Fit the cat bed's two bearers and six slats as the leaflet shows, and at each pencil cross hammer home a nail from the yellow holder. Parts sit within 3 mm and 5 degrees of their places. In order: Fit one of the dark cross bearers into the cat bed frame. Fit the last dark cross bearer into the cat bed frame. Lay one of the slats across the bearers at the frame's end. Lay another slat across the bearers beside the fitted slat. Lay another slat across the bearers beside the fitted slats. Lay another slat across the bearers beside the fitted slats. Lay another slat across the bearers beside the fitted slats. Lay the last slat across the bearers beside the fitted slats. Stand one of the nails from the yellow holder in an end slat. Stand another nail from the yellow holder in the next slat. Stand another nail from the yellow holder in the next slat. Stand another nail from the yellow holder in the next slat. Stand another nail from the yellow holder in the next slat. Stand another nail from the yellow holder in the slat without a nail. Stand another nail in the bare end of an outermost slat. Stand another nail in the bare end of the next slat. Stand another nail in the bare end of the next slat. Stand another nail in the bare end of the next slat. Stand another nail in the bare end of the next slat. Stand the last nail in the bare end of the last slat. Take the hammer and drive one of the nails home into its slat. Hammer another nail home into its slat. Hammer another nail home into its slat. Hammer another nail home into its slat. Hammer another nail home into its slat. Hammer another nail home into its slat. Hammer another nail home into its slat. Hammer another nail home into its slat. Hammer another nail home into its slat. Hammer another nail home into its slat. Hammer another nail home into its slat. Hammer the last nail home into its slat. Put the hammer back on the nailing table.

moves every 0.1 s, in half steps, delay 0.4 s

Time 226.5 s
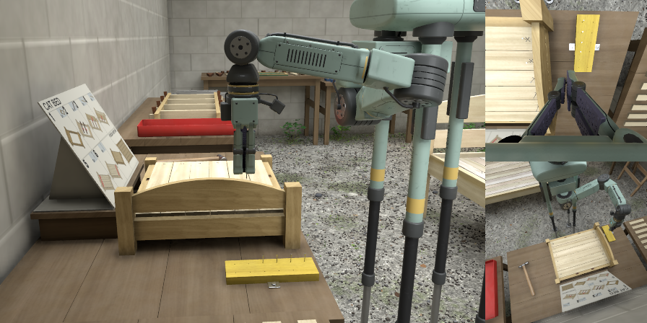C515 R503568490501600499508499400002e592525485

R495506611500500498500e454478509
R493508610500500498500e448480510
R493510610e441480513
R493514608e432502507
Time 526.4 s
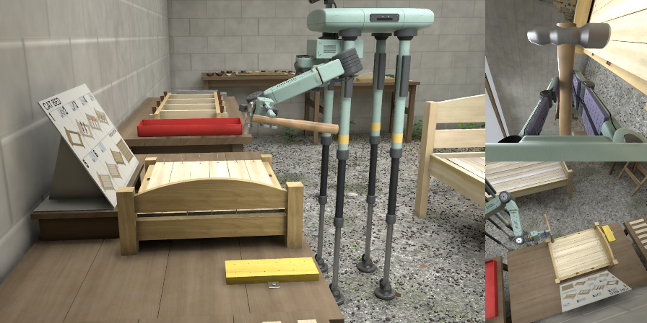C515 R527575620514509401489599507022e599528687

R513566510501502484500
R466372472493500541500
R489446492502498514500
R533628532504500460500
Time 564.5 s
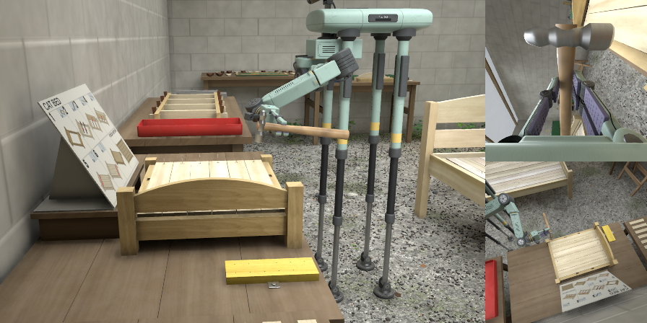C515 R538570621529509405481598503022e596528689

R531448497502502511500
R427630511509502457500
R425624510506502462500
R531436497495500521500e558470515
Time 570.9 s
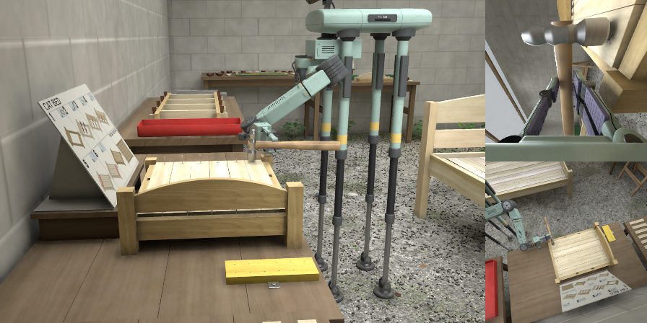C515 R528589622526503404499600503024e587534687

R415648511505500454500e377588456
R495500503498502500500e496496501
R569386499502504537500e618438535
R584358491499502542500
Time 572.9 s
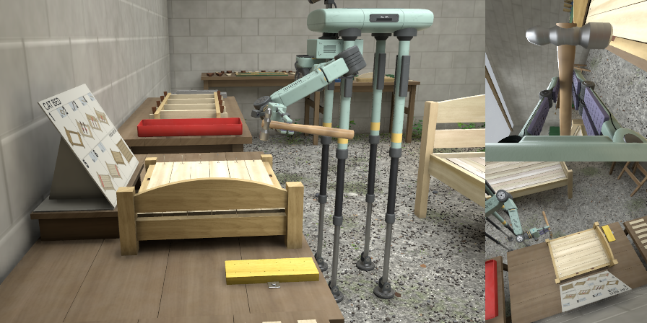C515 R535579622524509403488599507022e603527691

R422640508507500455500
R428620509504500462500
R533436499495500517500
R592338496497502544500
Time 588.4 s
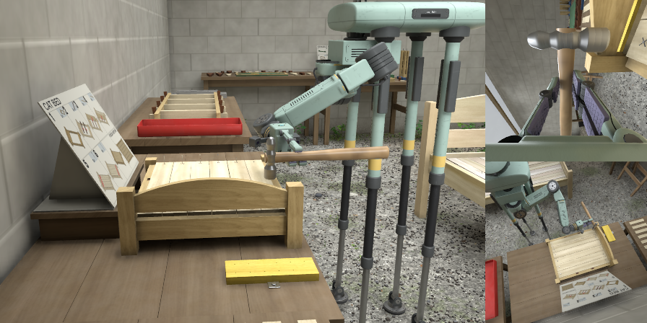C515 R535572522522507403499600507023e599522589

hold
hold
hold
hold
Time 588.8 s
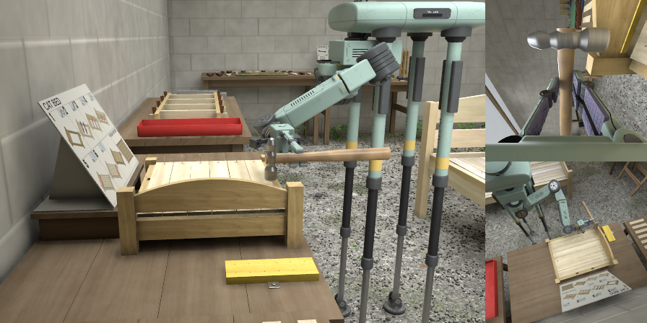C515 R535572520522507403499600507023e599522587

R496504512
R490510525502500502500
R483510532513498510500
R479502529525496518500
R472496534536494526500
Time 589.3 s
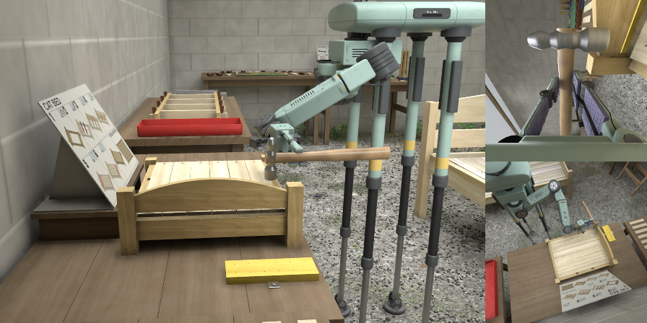C515 R535572520522507403499600507023e599522587

R465494541540494529500
R461494544542494531500
R458492546544494531500
R458490546546494532500
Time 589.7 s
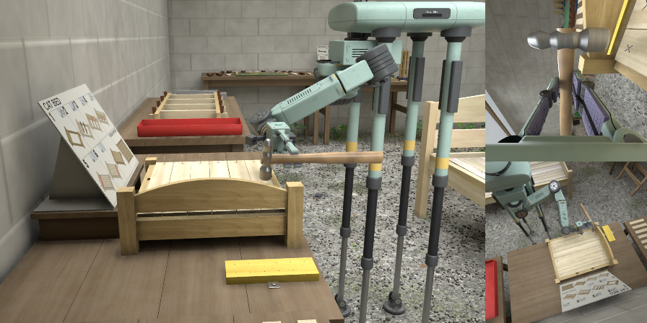C515 R532574526523517404493598516023e599523587

R458492548545494534500
R460494548543494533500
R464496549542492531500
R470496548538484528500e492500499
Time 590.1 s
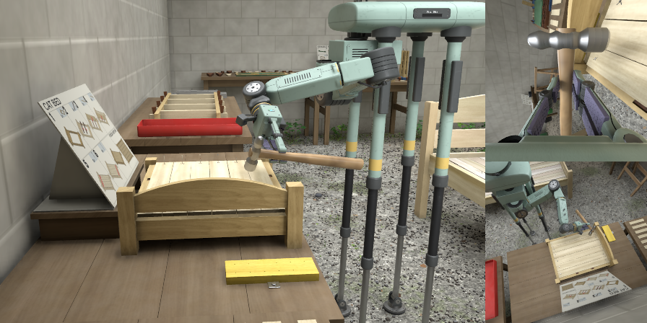C515 R525573534520550416472585544023e601525587

R474498547532476525500e482486501
R480500549529466521500e476494498
R484504550527458519500e474494498
R488506551526454516500e477480502
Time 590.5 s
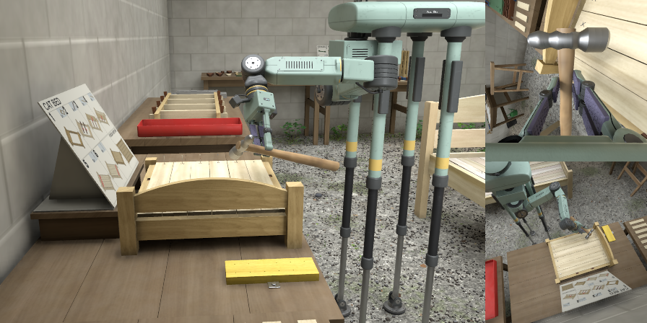C515 R517572544509577437452559565023e601530585

R492504551526454516500e484488501
R493504554526454516500e492510497
R492506553525454518500e500506498
R490506553526454516500e504490503
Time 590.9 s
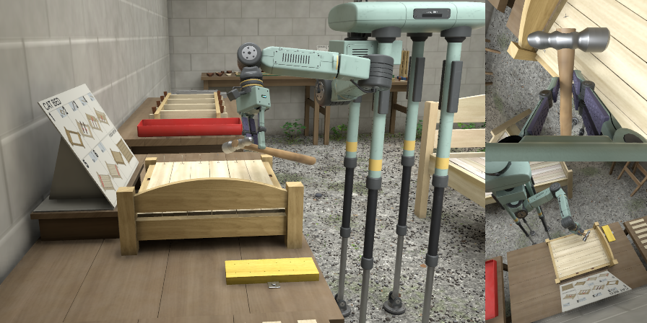C515 R512573554508590458430535562023e597528585

R492506553526454516500e508492503
R492506553526456516500e512514498
R492508553526456516500e519522497
R492514547524458516500
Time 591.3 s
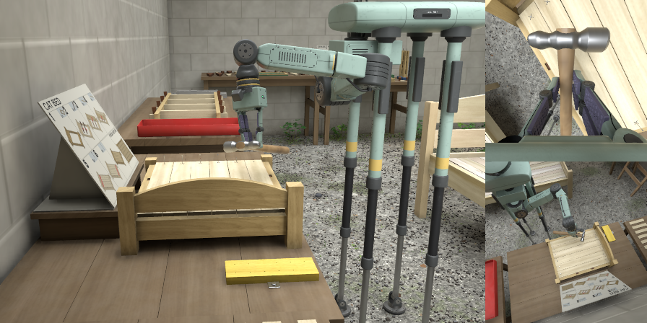C515 R510574565508597478410516540023e595528585

R494526538520466513500
R496552524511480508500
R498572510e511540494
R500568502e509532495
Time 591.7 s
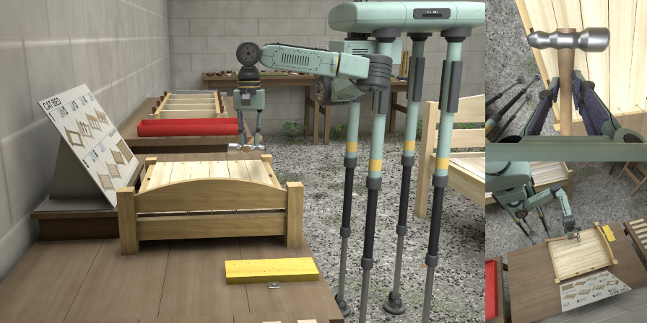C515 R508576576500600498400500510023e597529585

R500550500e502520498
R500536500e504518499
R502528500500500500522e504514499
R500514500e500502500
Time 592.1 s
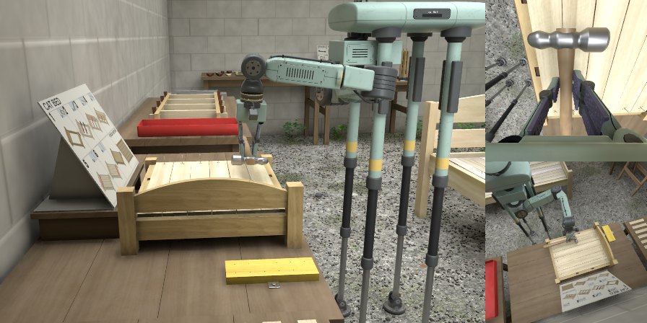C515 R507587582494600507400494492023e600537584

hold
hold
hold
R502500500
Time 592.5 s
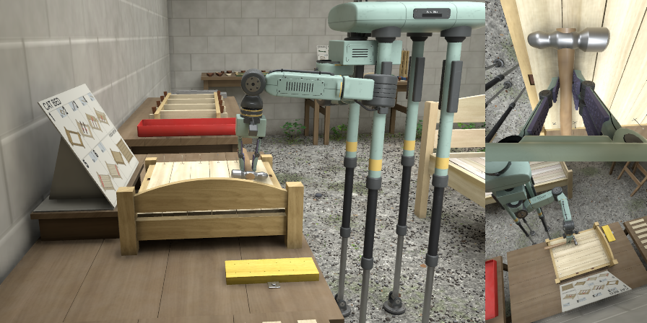C515 R507595582494600507400494493025e601541583

hold
hold
hold
R499496506491500494500
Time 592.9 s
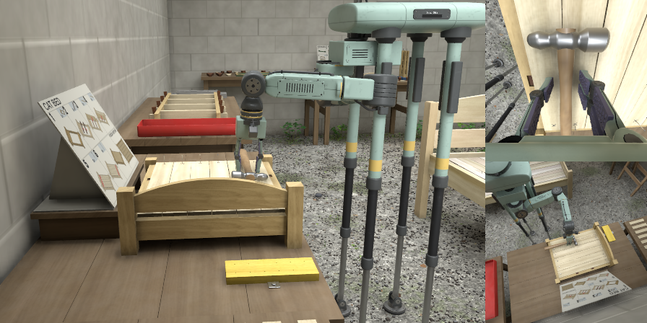C515 R507596582494600507400494493045e601541583

R498492510480500489500
R498498512479500491500
R499508508489500494500
R500510502496498497500
hold
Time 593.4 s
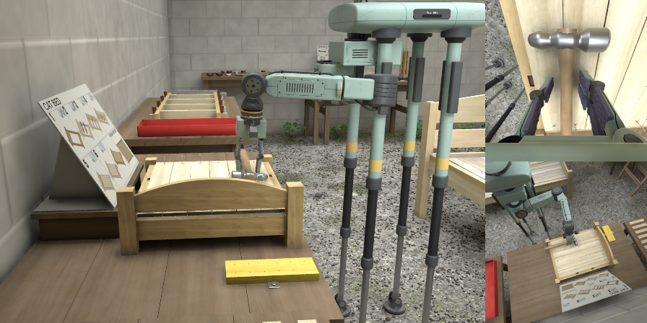C515 R507596582495600505400495493045e600540583

R500500500
R500500500500500500460
R500500500500500500460
R500500500500500500460
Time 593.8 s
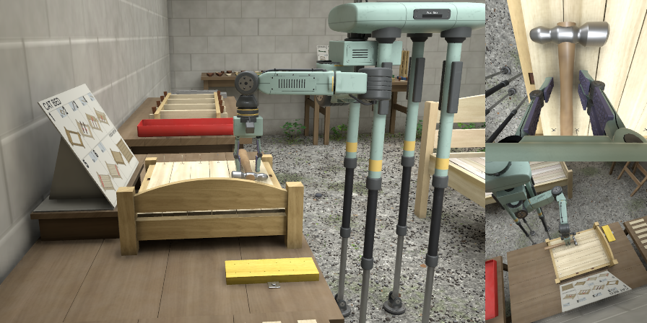C515 R507597584500600495400500492045e597537583

R500500500500500500460
hold
R500500500
hold
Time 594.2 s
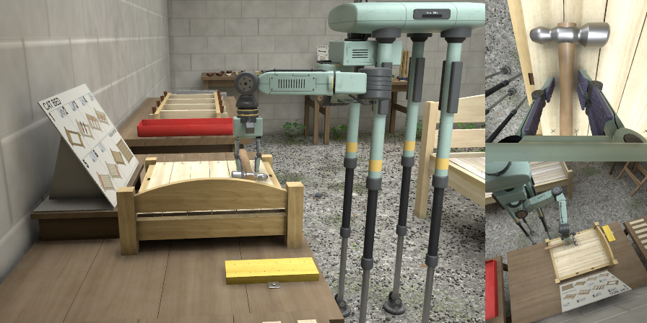C515 R507597584500600495400500492037e597537583

hold
hold
hold
hold
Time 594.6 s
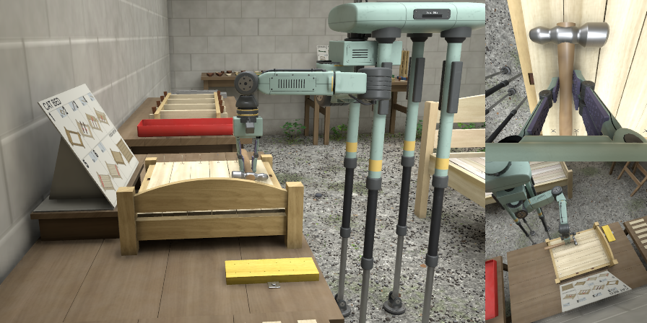C515 R507597584500600495400500492023e597537583

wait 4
R500484500
R500466500
R500438500e497466506
R500420500e499456508
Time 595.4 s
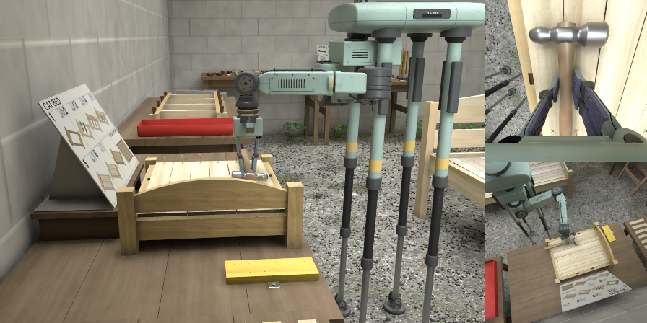C515 R507597584500600495400500492022e597537583

R501418494498504500500e497460508
R502430488496508497500e495466507
R503456484491516494500e491472507
R501472480485526494500e493480505
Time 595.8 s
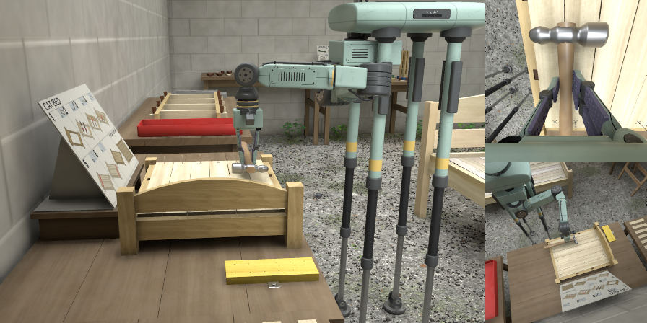C515 R507589584501600495400500492022e597534584

R502484476483532491500e491482505
R502488474483534491500e495486503
R504490472483534491500e497486504
R504490472483534491500e501486504
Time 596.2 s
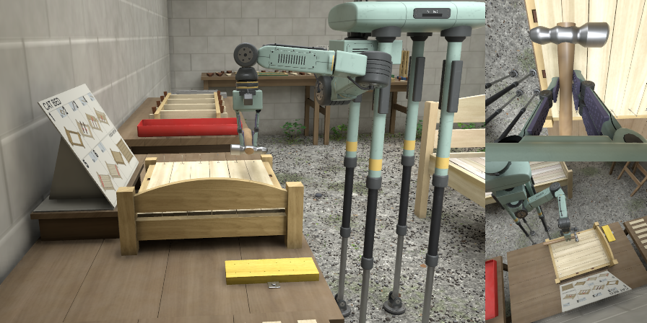C515 R507577581502600491400502500022e596527585

R505488470483534491500e503488505
R505488470483534491500e503488505
R505490468483534491500e507486505
R505490466483534491500
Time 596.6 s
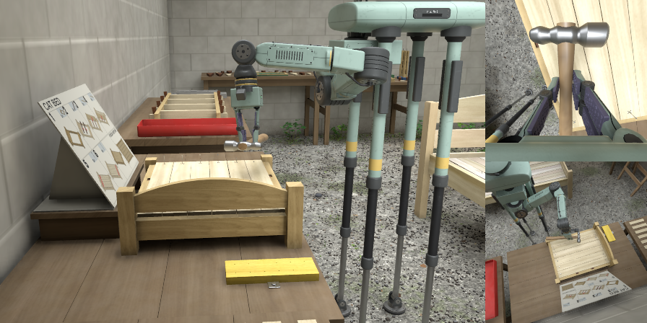C515 R508575576505598479404510525022e595524586

R505492466483532491500
R505492468482532489500
R505492470478528486500
R504492472474522484500
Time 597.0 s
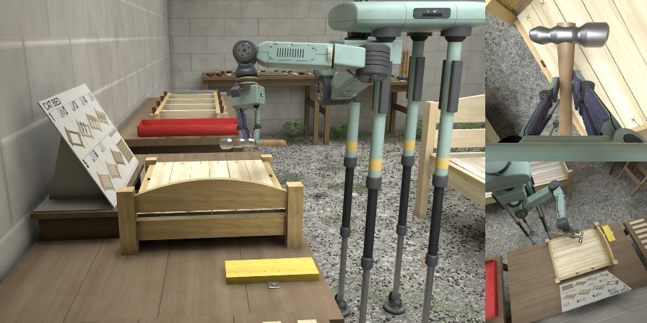C515 R509573569505594467414521546022e596522587

R504492474471518481500
R504494474471516481500e485488504
R504494474471516481500e486504498
R506496475471516481500
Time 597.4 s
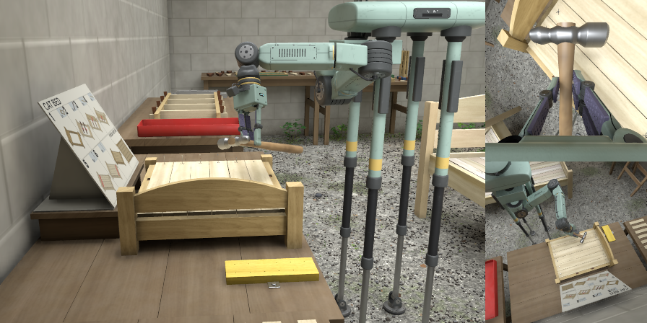C515 R510572562505588454428535559022e597520587

R506496475471516481500
R506494473471516479500e492498501
R504494472471516479500e497514493
R504496472471516481500
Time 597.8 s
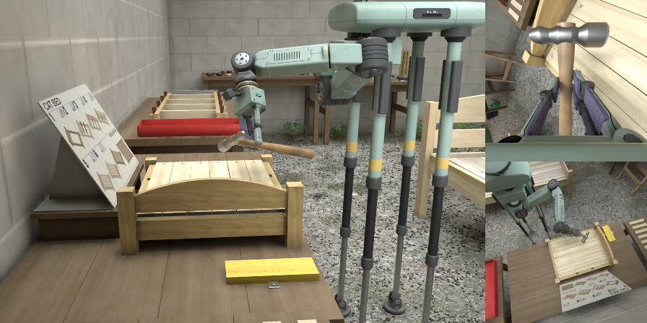C515 R511572557510576436442557558022e595518588

R504496472469518481500
R506494473471516481500e502500500
R504494476474516484500e505516495
R503496478478512484500e505514495
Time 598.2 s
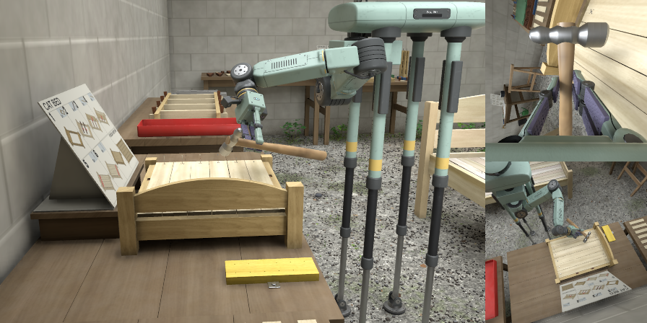C515 R512571551512559420458576550022e593518588

R504496485482510489500
R504498490489506494500
hold
R500498500498500500500
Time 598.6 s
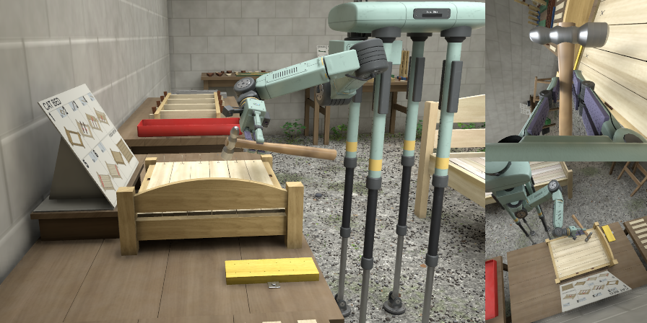C515 R513570545508541409475589538022e593519588

hold
hold
hold
Re505516495
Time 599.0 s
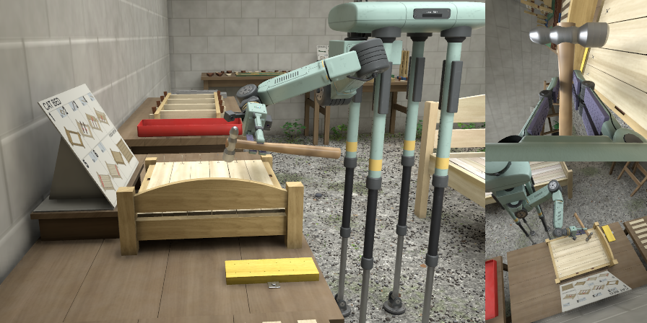C515 R513570544507535407480592533022e593519588

R500498500e512528490
Re507522493
R500498500498500502500
hold
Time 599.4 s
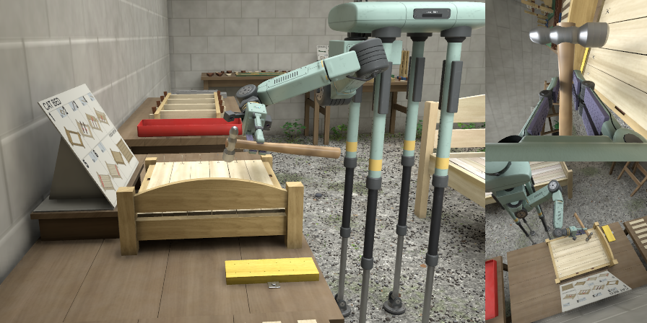C515 R513570544507534406481593532022e593519588

hold
hold
hold
B500497500
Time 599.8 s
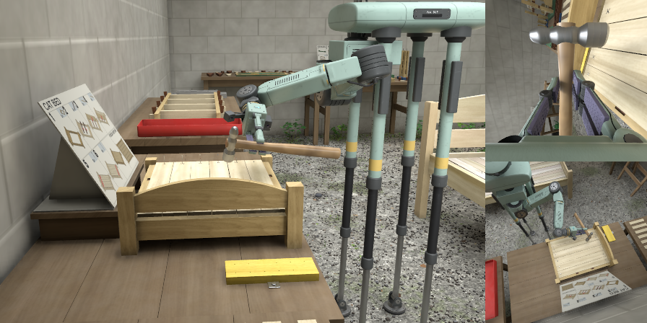C515 R513570544507534406480593532022e594523586

B500493500
B500489500
B500485500
B500480500
B500476500
B500472500
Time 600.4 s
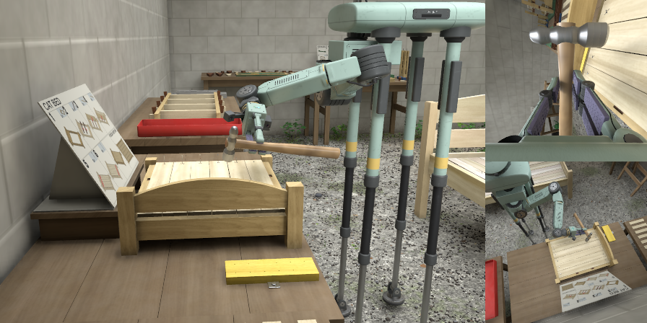C515 R513570545507534406480593532022e594523587

B500469500
B500466501
B500464501
B500461500
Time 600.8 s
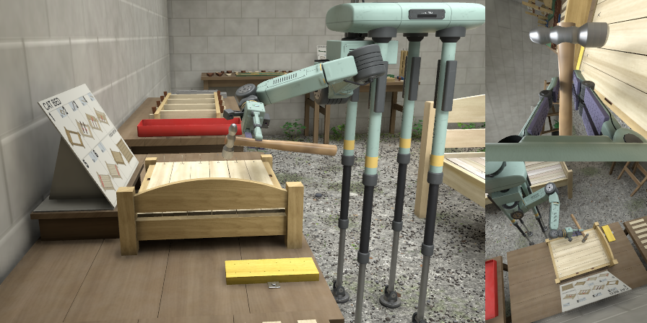C515 R512570554507534406480593532022e593523595

B500458500
B500456500
B500455500
B500455500
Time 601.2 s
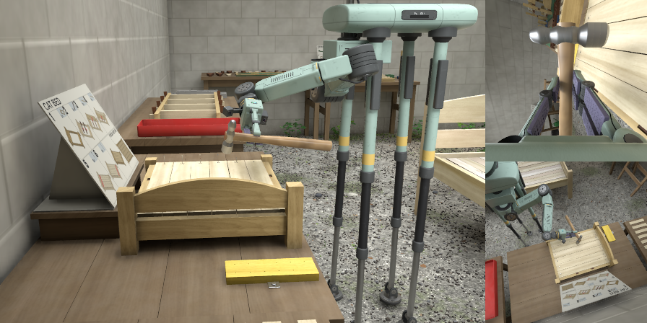C515 R512570568507534406480593532022e593523608

B500454501
B500454501
B500454500
B500454500
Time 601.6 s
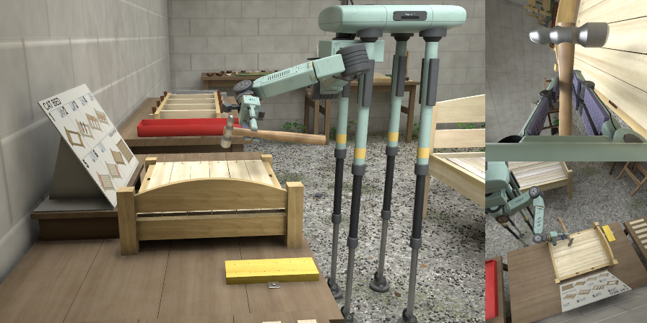C515 R510570586507534406480593532022e591523626

B500454500
B500456500
B500458500
B500461501
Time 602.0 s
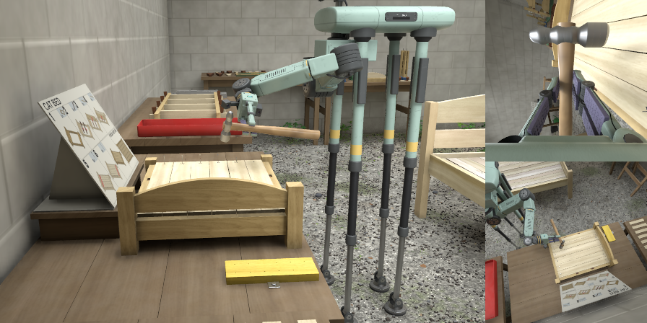C515 R509570605507534406480593532022e590523645

B500463501
B500466500
B500468500
B500472500
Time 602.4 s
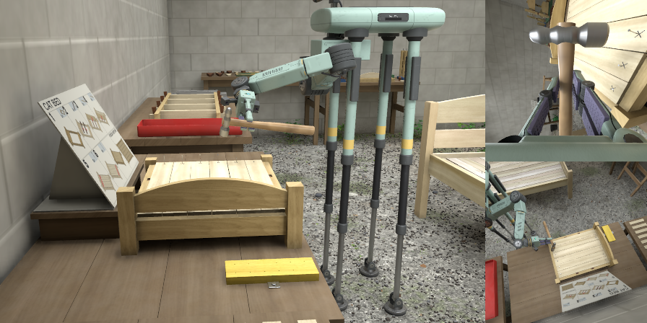C515 R508570622507534406480593532022e588523663

B500476500
B500480500
B500484500
B500488500
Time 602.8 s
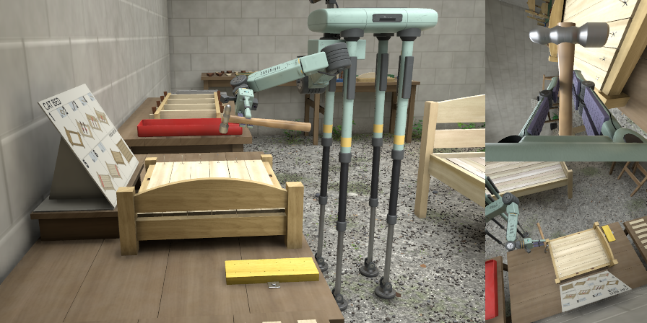C515 R507570636507534406480593532022e588523678

B500493500
hold
hold
hold
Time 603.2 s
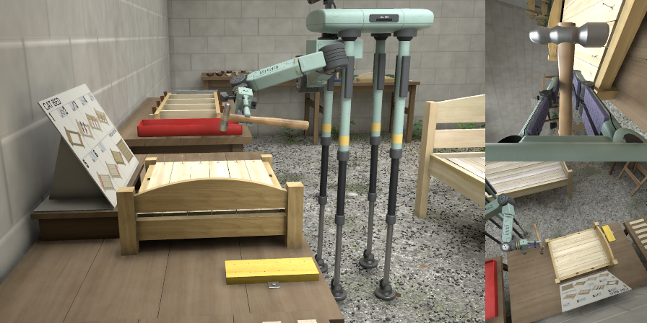C515 R506570644507534406480593532022e587523686

R496502487494500497500
R491506470489502494500
R484514445483502489500
R479518426478504486500
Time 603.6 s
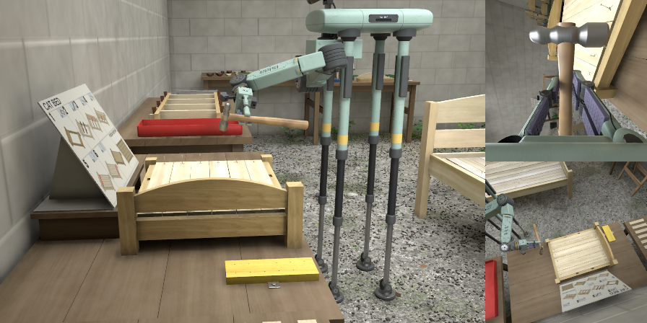C515 R506570645507534406480593532022e587523688

R477520415474504484500
R475520417474506484500
R480516434480504487500
R487510457485504490500
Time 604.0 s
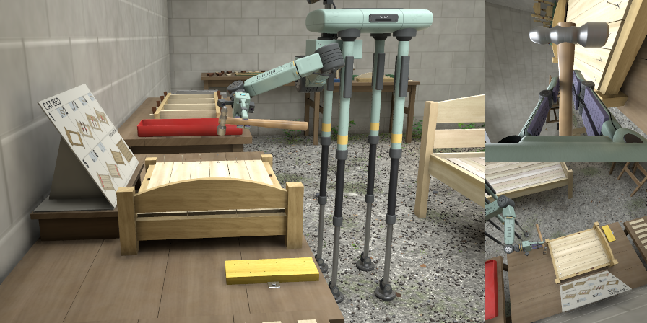C515 R504573637509526404486596524022e583524687

R493502481
R499498494
hold
hold
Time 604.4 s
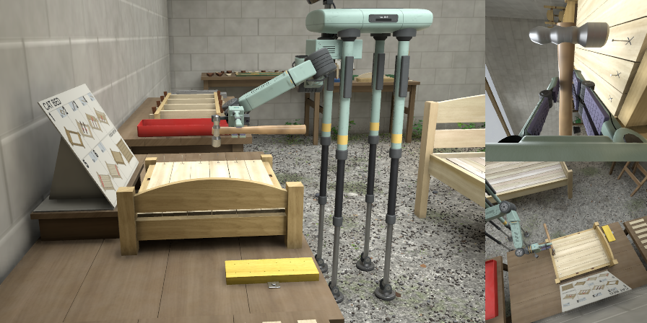C515 R499577621508509401498600509022e575528686

R479416482498502502500
R468370471
R506494491
R549666520500502502500
